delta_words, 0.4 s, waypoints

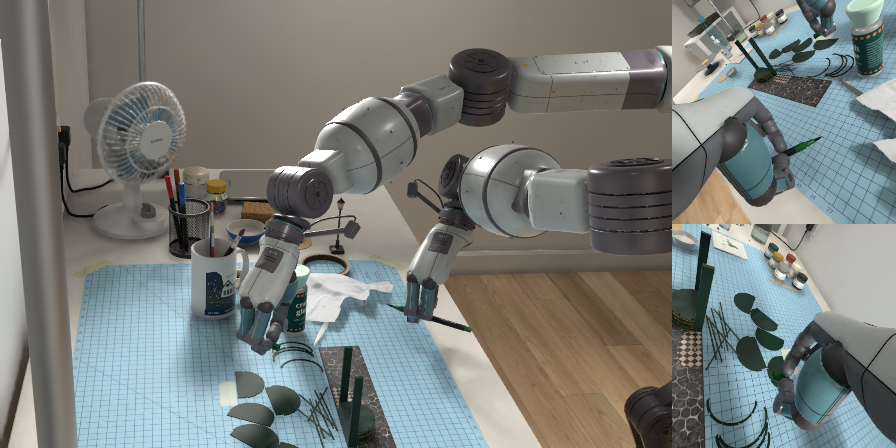R -55 752 1139, -2 100 -2, -45 -3 -89, 0, tips 24 44 133, 28 69 135, 9 54 87. L 206 764 1277, -2 100 1, 38 0 93, 0, tips 24 -45 133, 28 -69 135, 8 -54 88. Camera 1555, 3 42 91, 100 -8 0

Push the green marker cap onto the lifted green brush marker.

R right 8 up 67 away 25 tipnear 6 ccw 4 tipleft 5 open 1t501508497i501492497m500500500 L left 13 up 50 near 10 tipaway 3 ccw 2 tipleft 5t501492497i501508497m500500499
